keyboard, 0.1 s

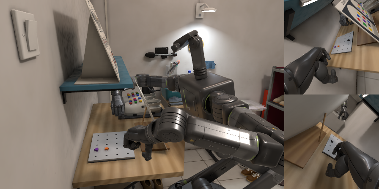R -111 457 1028, 12 97 -22, 14 -23 -96, 21, tips 16 22 107, 17 72 108, 7 44 74, -10 40 66, -21 39 60. L -19 385 592, -19 96 19, 66 27 -70, 23, tips 16 -20 106, 16 -73 107, 6 -44 74, -10 -40 66, -21 -39 59. Base. Camera 514, 0 29 96, 100 1 0

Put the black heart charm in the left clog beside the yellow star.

R> d1 f4 s16 q4
